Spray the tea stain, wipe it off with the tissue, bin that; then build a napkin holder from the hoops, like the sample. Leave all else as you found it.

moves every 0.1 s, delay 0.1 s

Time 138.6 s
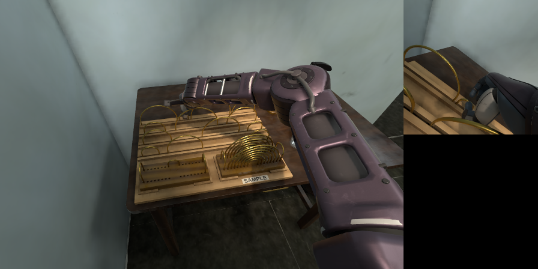C545 R486613387486599507482491598004t515527590i515551592m505537562r492533556l483533549e546549321 E488546

Rt500505500i501495500
Rt500504499i501494499l499500501
hold
Rt500498500i500499500
Rt501503497i501496497m500500499r500500499l499500500
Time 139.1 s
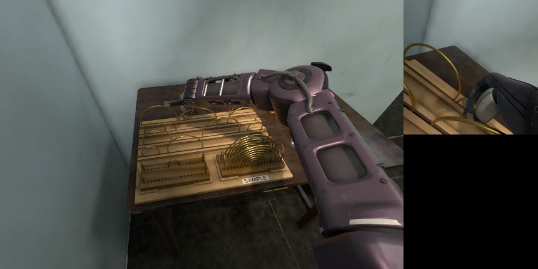C545 R486614387487599507481491598000t515533591i516545592m505537562r492533556l483533550e546549321 E488546

Rt501508495i501492495m500500497r500500497l500500498
Rt502511493i502490493
Rt501510495i501491495m500500497l500500498
Rt501511494i502490494m500500497r500500497l500500498
R501500499
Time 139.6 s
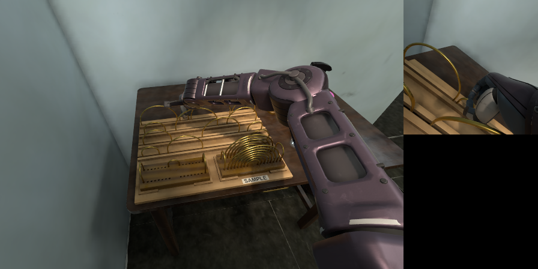C545 R486614387487599507481491598000t515533590i517544591m505537559r492533553l483534547e546549321 E488546

R501496499t501511494m500500497l500500498
R501485499r500500498
R501471499
R499457498t501507496i501493496m500500498r500500498l500500498
R499449497t501504498i500496498m500500498r500501498e505471495
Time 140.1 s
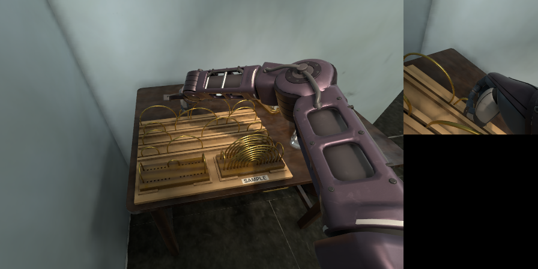C545 R486606387487599507482491598000t514533590i516544592m505537555r492533550l483534545e547546321 E488546

R498449489e508468493
R498456478m500501498l500501499e512470492
R498472463i501496497r499501499e518475491
R498489451t501506497i501494497e521480490
R497499445t501507496i501493496l499501500e518485491
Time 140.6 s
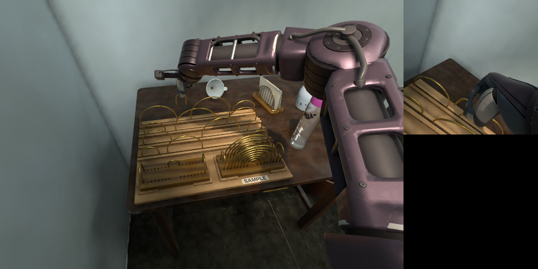C545 R485586376487599507482491598000t514533590i516544592m505538553r492534548l482535543e553532317 E488546

R497502444t502508495i502492495r500501499e514489493
R497503443t502510494i502491494e511490494
R497503444t502511494r500501499e506491495
R497504443t502511493i502490493e502491496
R497504443e498492497
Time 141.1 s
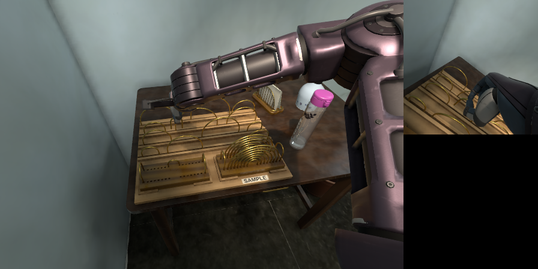C545 R485587348487599507482490598000t515533590i516544592m505538552r492536547l481535543e559525314 E488546

R497506444e491491498
R497511447e482487498
R497527461e477498504
R498541478e473508508
R499541492t501509494i501491494e479515509
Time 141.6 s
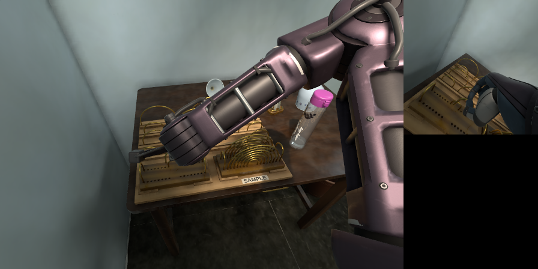C545 R484595324487599507482490598000t515533590i517544592m505538552r492536547l481535543e553521314 E488546

R500530497t501506497i501495497e488517508
R499518499t501505497i500496497r500501500e494514506
R499509499e497508503
R499504499e498503501
hold
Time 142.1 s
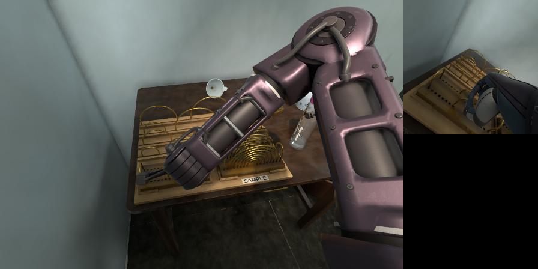C545 R484607323487599507482491598000t515533590i516545592m505538552r492536547l481535543e547528317 E488546

hold
hold
R499502499500500497500
R498503499500500495500
R498504499500500496500
R498503499
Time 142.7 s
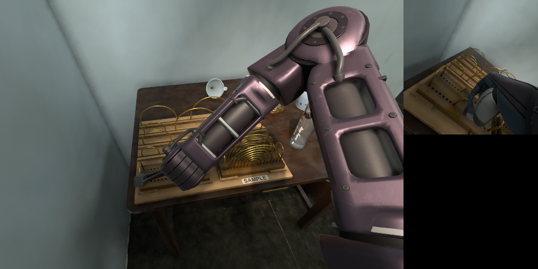C545 R484608323491599507481492598000t515533590i516545591m505538552r492537547l481536543e545528317 E488546

R499503499
R499503499
hold
hold
hold
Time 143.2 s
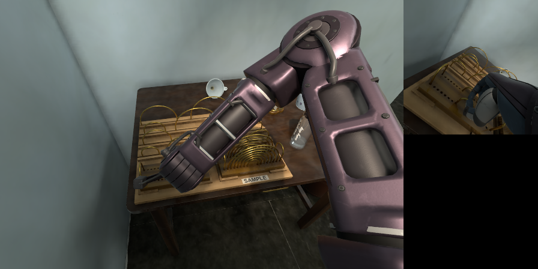C545 R484610323491599506481492598000t515533590i516545591m505538552r492537547l481536543e544529317 E488546

R500503499
R500505499
R500506499
R499504499t501503498i501496498
R499502499t500501499i500499499
Rt500499500i500501500
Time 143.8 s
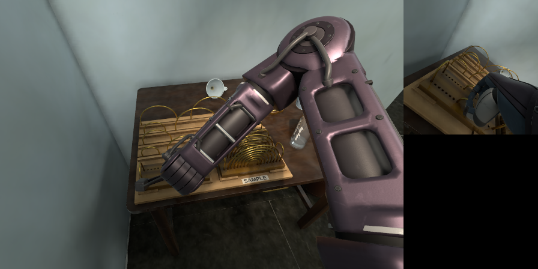C545 R484612323491599506481492598000t515533590i516545591m505538552r492537547l481536543e543531318 E488546

Rt500497500i499504500
Rt500494500i499506500
Ri499507500m500499504r500498502l501499503
Rm500498506r500499503l501498504
Rt500499501m500499507r500499504l500499503
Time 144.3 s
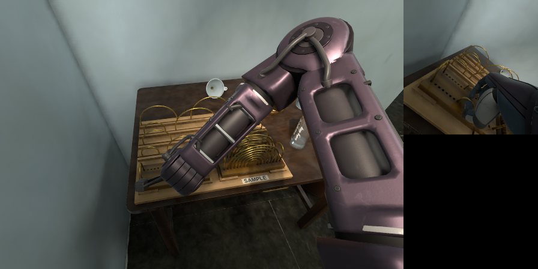C545 R484612323491599506481492598003t515528590i515550591m505538553r492536547l481535543e543531318 E488546

R499498500m500500505r500499503l501498503
R498489501m500501504r500498503l501499503
R495480503m500500502r500498503e502482494
R485481513m500500502e497485495
R474487525500500501500r500500502l500500501e490493498
